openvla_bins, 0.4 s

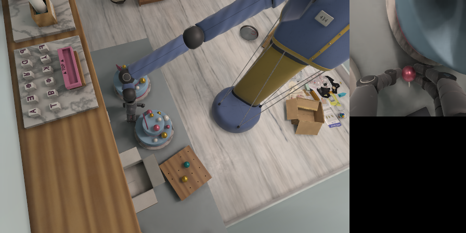R -289 0 1281, -11 49 86, -1 87 -50, 27, tips 0 -25 176, 15 23 177, -15 25 178. Base. Camera 1262, 7 -33 -94

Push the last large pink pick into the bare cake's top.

129 117 104 128 128 128 19 128 128 128 128 128 128 128 128 128 128 128 128
